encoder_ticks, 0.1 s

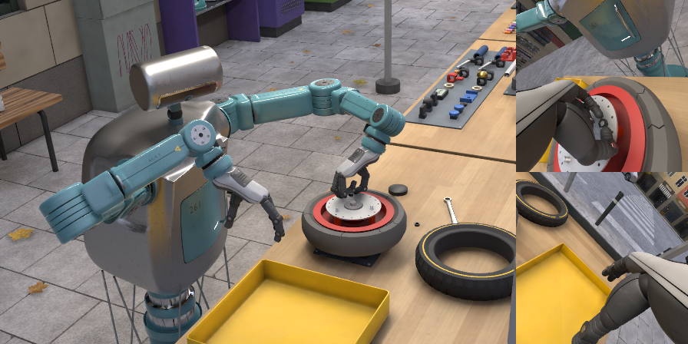R joints 151 66 -105 127 92 -84 61, 448 -262 265, 0 0 -100, 100 0 0, 96, tips 15 -12 123, 21 106 124, 4 106 125. L joints 106 41 -90 82 130 -90 -85, 495 182 117, 0 -1 -100, 59 81 -1, 10, tips 18 -29 106, 18 -64 108, 7 -44 74. Torso joints 220. Base. Camera 1081 -1378 1020, -43 79 -44, 89 45 -8
3766,2794,855,3491,3092,1091,2740,96,15,-12,123,21,106,124,4,106,125,3253,2518,1025,2977,3526,1029,1085,10,18,-29,106,18,-64,108,7,-44,74,220,0,0,2048

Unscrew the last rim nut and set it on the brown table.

3764,2794,854,3492,3091,1092,2740,96,15,-12,123,21,106,124,4,106,125,3265,2398,998,2865,3509,838,799,9,18,-29,107,18,-64,108,7,-44,74,221,0,0,2048
